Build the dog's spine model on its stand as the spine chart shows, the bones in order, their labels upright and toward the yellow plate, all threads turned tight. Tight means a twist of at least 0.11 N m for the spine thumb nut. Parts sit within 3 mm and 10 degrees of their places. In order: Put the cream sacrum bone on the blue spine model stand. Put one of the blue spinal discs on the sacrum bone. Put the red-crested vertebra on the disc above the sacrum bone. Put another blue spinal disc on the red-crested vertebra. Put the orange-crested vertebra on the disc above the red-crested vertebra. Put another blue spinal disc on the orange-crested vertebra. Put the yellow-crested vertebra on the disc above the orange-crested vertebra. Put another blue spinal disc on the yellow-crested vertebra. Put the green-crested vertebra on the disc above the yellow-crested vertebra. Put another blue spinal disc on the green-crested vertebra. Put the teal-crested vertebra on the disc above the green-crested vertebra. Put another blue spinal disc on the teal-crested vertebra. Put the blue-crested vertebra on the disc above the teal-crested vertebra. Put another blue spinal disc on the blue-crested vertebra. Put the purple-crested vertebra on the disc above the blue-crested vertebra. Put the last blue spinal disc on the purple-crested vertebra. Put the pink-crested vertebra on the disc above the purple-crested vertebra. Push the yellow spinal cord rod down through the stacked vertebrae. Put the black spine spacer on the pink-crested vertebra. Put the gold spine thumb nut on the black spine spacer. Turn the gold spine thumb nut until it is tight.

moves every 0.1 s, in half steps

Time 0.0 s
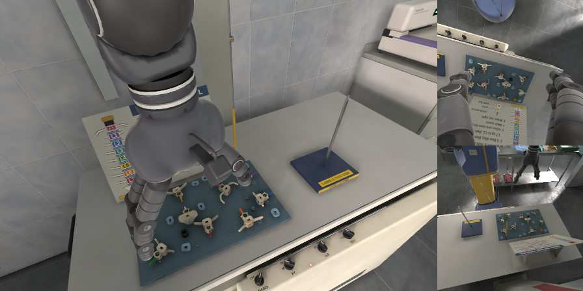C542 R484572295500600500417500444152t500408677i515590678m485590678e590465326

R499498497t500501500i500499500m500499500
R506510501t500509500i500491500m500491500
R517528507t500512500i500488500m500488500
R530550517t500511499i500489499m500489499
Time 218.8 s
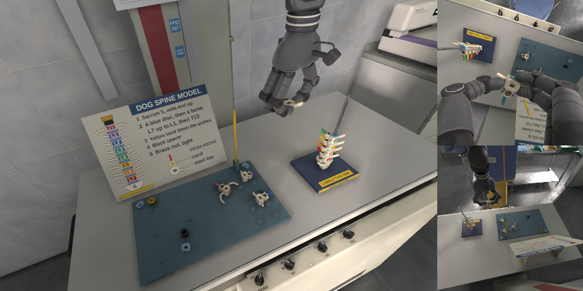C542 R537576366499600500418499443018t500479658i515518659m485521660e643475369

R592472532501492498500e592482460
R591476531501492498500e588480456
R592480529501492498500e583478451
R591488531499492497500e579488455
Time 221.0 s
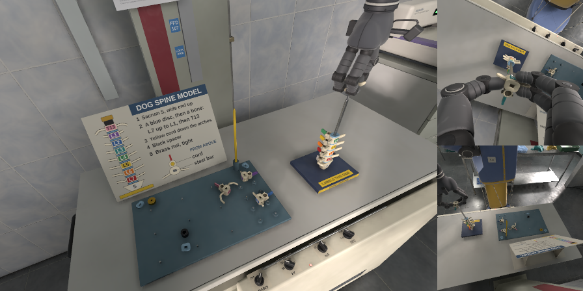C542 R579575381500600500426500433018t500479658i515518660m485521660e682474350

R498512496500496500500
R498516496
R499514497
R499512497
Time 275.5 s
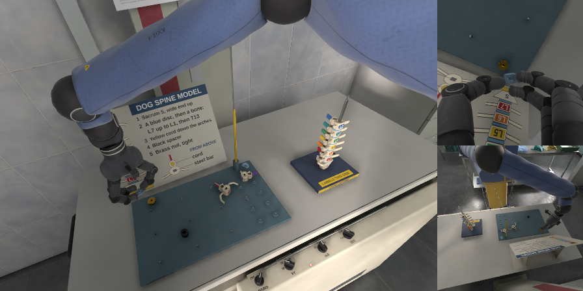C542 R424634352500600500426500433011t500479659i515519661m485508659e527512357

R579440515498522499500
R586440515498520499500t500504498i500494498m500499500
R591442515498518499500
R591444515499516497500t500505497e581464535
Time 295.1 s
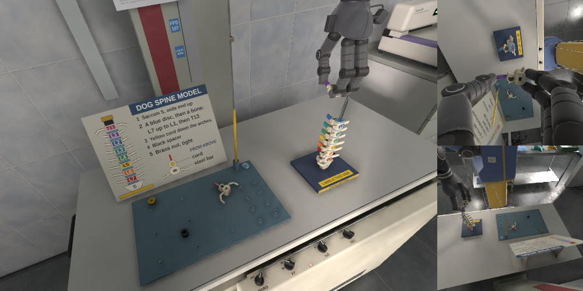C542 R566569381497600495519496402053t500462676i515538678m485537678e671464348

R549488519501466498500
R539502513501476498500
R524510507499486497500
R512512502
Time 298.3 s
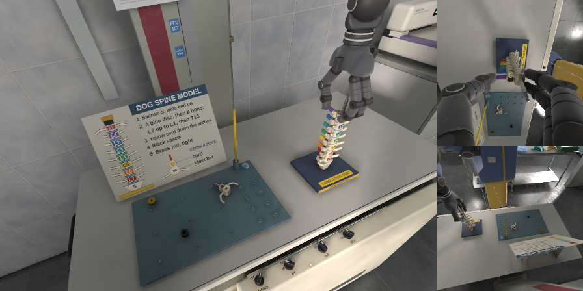C542 R575593385498600494537495407054t500461677i515538678m485536678e678480357

Rt500501500i500499500
Rt500499500i500501500m500501500
Rt500498500i500502500m500502500
Rt500496500i500503500m500504500
Rt500495500i500505500m500505500
Rt500495500m500506500
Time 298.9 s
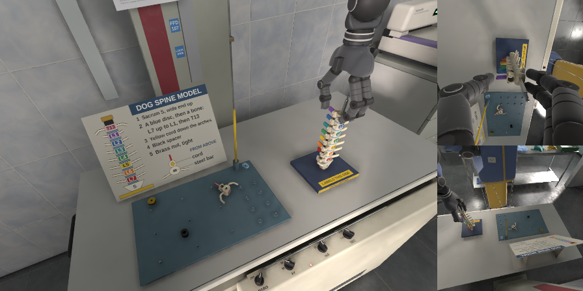C542 R575593385498600494537495407061t500457677i515541678m485540678e678480357

hold
Ri500502500
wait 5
R498494496
R498484496
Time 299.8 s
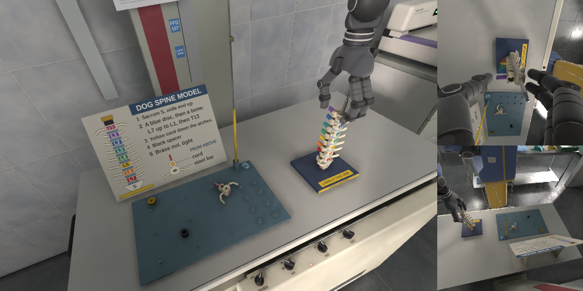C542 R575593385498600494537495407067t500454677i515544678m485544678e678480357

R499472497
R499458497
R499444497
R499438497e505476480
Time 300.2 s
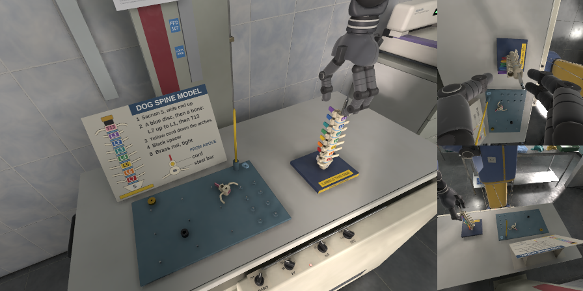C542 R575585385498600494537495407067t500454677i515544678m485544678e679477355

R498436496e503472479
R498438496e501476482
R499442497e500480484
R499462497e501488489
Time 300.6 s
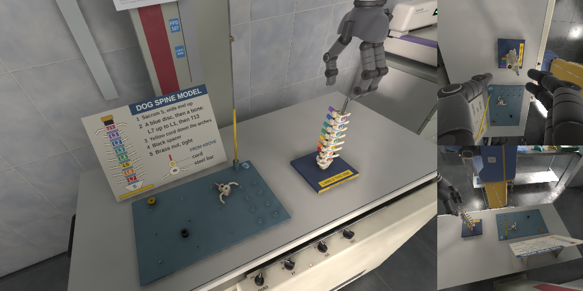C542 R575572385498600495537496407068t500454677i515544678m485544678e679471350

hold
hold
hold
Rm500501500
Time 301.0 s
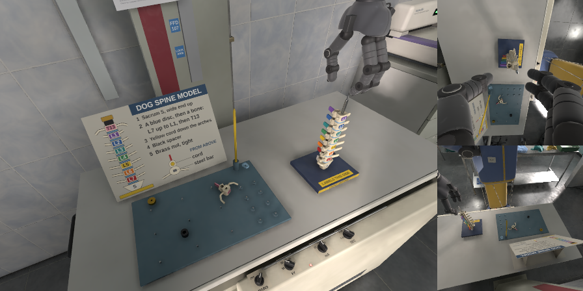C542 R575571385498600494537495407068t500454677i515544678m485544678e678470350

Rt500493502i500507502m500507502
Rt500481504i500519503m500519503
Rt500463501i500534502m500534502
Rt500463498i500533499m500534499
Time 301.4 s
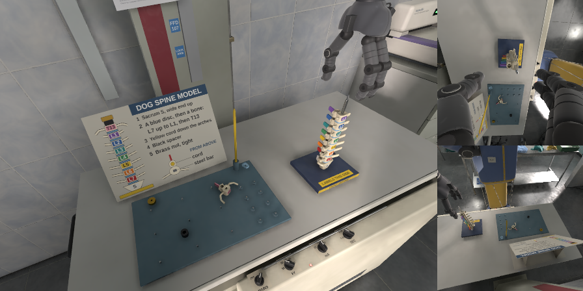C542 R575571385498600494537495407122t500426680i515570682m485570681e678470350

Rt500477497i500522498
Rt500489497i500515497m500514497
Rt500494498i500508498m500508498
Rt500496499
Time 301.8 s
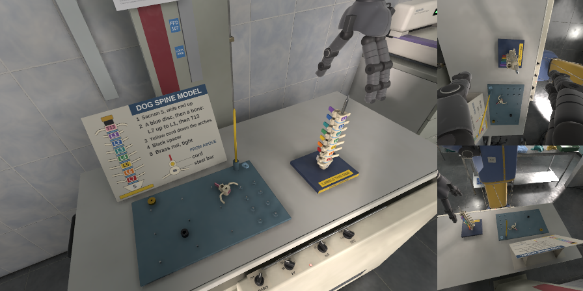C542 R575571385498600494537495407152t500408677i515590678m485590678e678470350

R498494496t500504500i500497500m500496500
R490484497t500513500i500488500m500488500
R480476498m500488500
R469480498499498502500t500510499i500490499m500490499
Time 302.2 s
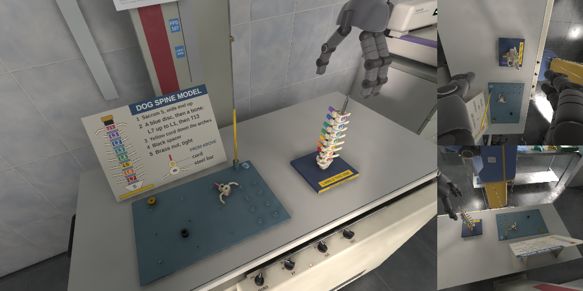C542 R573568385498600494537495407136t500419677i515578679m485578678e676469350

R459492500499496502500t500508499i500490499m500489499
R458504501499496502500t500507500i500489500m500489500
R460512502499496502500t500506500i500488500m500488500
R464518503498496503500t500507500i500488500m500487500e478506518
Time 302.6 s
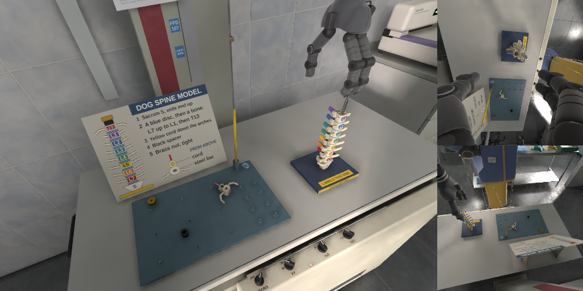C542 R564570386498600493540494408113t500428677i515564678m485564678e670468353

R466522504498496503500t500507500i500488500m500488500
R468524503500496504500t500508500i500488500m500488500
R470528504501496503500t500509500i500488500m500488498
R472530505501496503500t500509500i500488495m500488494
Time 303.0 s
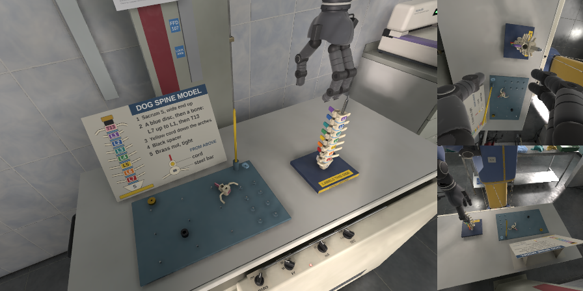C542 R558576388496600492543494410088t500439677i515550678m485548677e664469357

R472530505498496503500t500509500i500488490m500488488
R473530503498496503500t500510500i500487483m500487485
R474532501t500510500i500489487m500489489
R476532502501498503500t500512492i500490492m500492494e483516518
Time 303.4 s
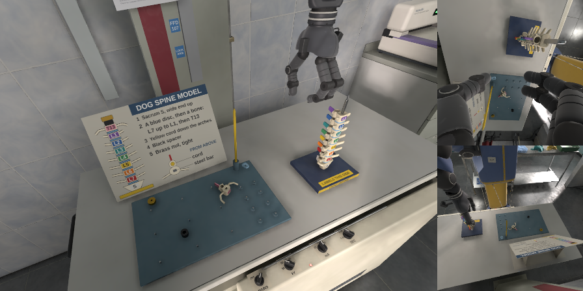C542 R552583389495599491545494411059t500451676i515533661m485532661e659473362

R476532502501496503500t500512487i500497498m500498498e483516518
R476532502t500512483i500497499m500497499
R476532502499496502500t500511489i500498500e490536529
R476534502t500507497i500499500m500499500e495552536
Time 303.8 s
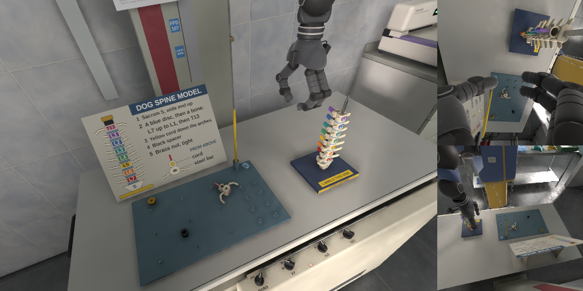C542 R548590390494599490547494412041t500465660i515529660m485529660e655476366

R477534503498498503500t500500505i500496499m500496499
R478534502501498503500t500494503i500499500m500499500
R477532501501496503500t500500497
R476532498m500501500
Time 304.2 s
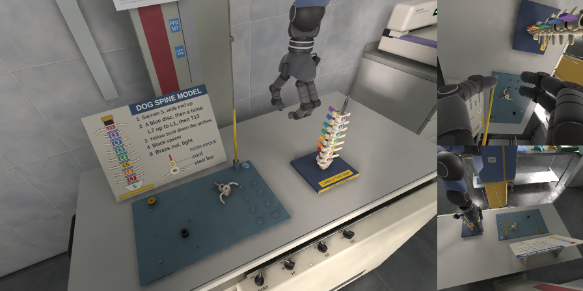C542 R542599391493599489550494413039t500466660i515528660m485527660e652483371

R477534501499498502500t500504497i500501500
R478534502499498502500t500503499m500501500
R478534502501498503500
R477534501501498503500e480518514
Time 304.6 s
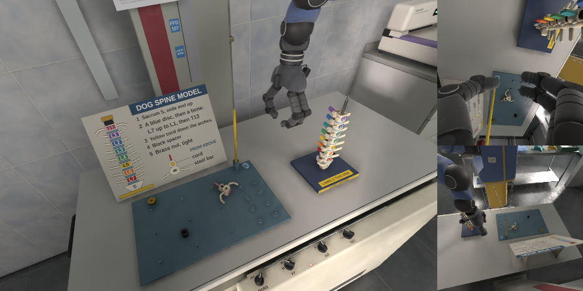C542 R538606392492599488551494414037t500469658i515528660m485528660e647488375

R475532500501498503500t500501500
R475532500499498502500
R478534499499498502500
R479534500
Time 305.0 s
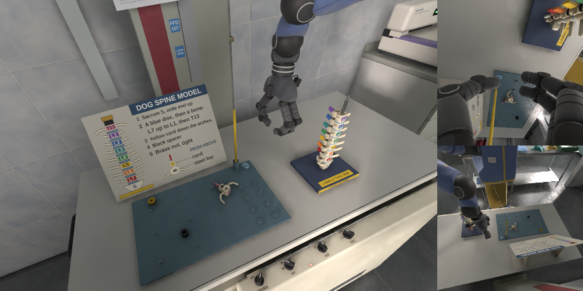C542 R532614392491599487552494415036t500470659i515528660m485528660e642491378

R478534499501498503500
R475534500
R476534498
R476532498500498500500e474518513
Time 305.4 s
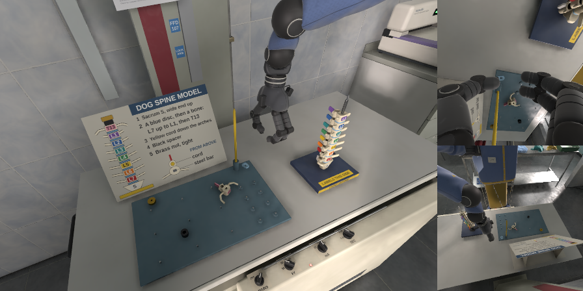C542 R527622393491599487553494416036t500470659i515528660m485528660e637496381

R474532497e474518513
R474532497501498503500e474522513
R474532497
R475532495
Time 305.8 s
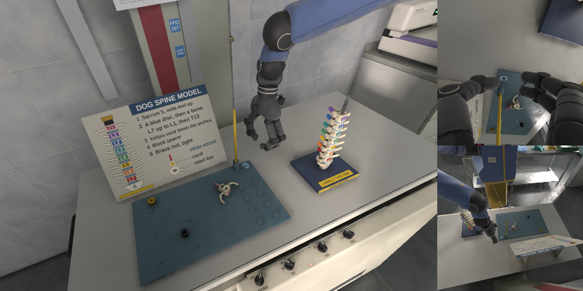C542 R522630393490599486554494416036t500470659i515528660m485528660e630499384

R473532494
R473530494502498501500
R473530494
R473528491
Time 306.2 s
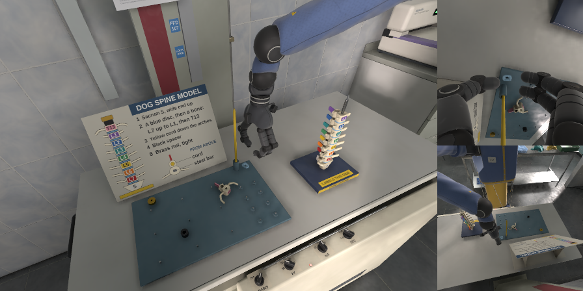C542 R516637392490599487555494417036t500470659i515528660m485528660e624504386

R470528488499500502500
R470522483
R471518479e469514505
R475510479
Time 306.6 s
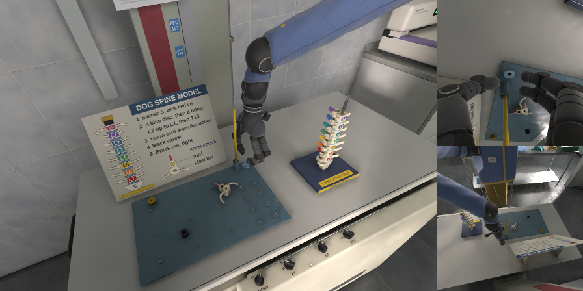C542 R510642389489598486555494417036t500470659i515528660m485528660e618507387

R481504480
R491500488
hold
hold
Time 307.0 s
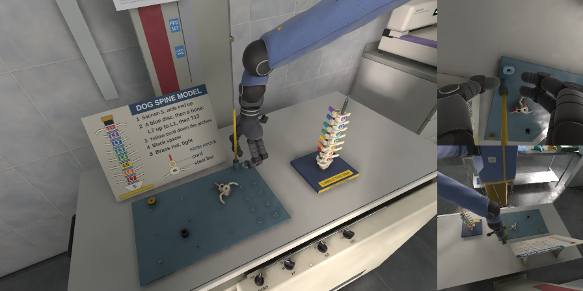C542 R509643387489598486555494417036t500470659i515528660m485528660e616508388

R499510497500496500500
R499522495500492500500
R499530495
R499528497
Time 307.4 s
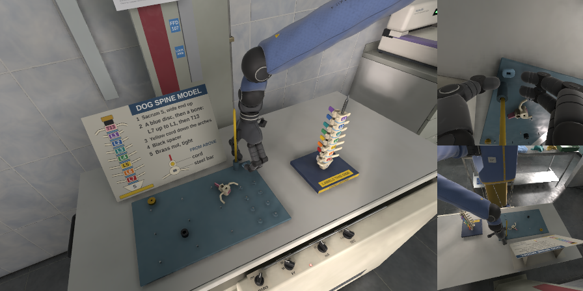C542 R508647387490598486558494419036t500470659i515528660m485528660e614510388

R501524498
R499520497
R499514497
R499508497
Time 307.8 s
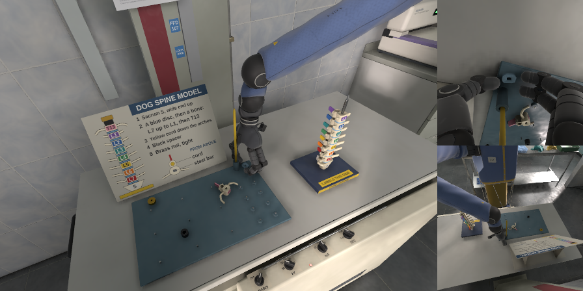C542 R508652387490598486558494419036t500470658i515529659m485528660e613513389

hold
Ri500500501
hold
Rt500500501
Rt500504501i500497501m500496500
Ri500496501
R502500497t500504500m500495500
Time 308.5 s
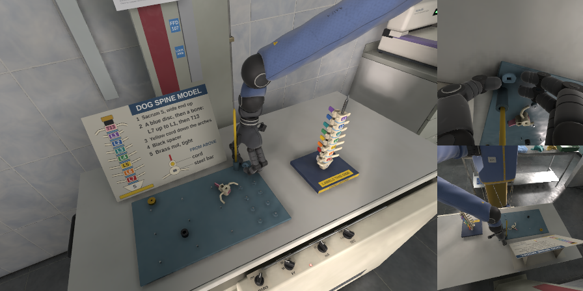C542 R508652387490598486558494419031t500473659i515528660m485525660e613513389

Rt500503500i500495500m500495500
Rt500503500i500495500m500495500
Ri500495500m500495500
Rt500503500i500495500m500495500
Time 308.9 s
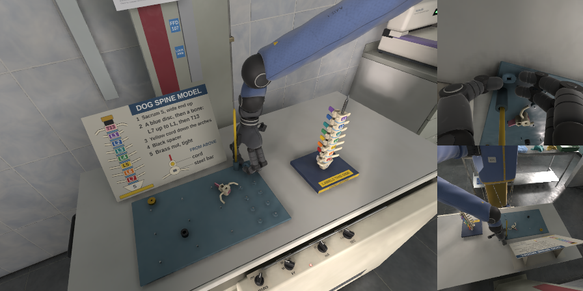C542 R509652387490598486558494419024t500476659i515525660m485520660e613513389

Rt500503500i500495500m500495500
R499500497t500503500m500495500
Rt500504500i500496500m500495500
Rt500504500i500496501m500495500
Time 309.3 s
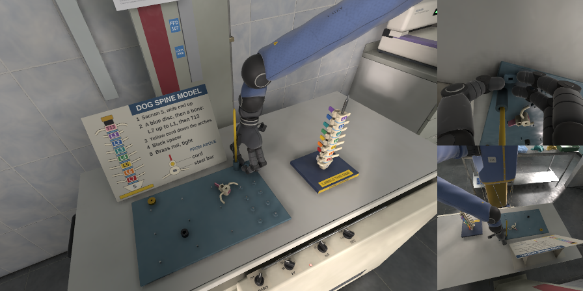C542 R508652387490598486558494419016t500479659i515521660m485514660e613514389

Rt500501500i500499501m500495500
Rt500499499i500501500m500495500
Rt500499499m500495500
Rt500502499i500499500m500500499
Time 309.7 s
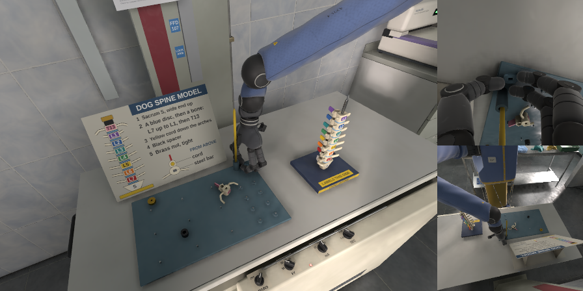C542 R508652387490598486558494419013t500479658i515521659m485508660e613514389

Rt500505499i500497500m500500499
Rt500506498i500495499m500499498
R499496497
R499490497
R499482497m500499500
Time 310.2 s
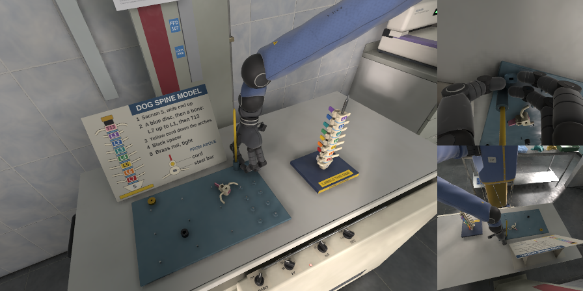C542 R508652387490598486558494419012t500480659i515522660m485507658e613513389

R501474498t500505498i500493498e503484495
R500468496
R499464497
R498466499i500491496m500499500
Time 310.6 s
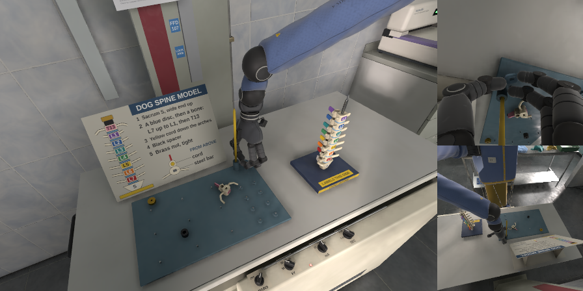C542 R509646387490598486558495419010t500482658i515521661m485507658e615509388

R498474499i500493497
R499484497t500502499i500494497m500501501
hold
hold
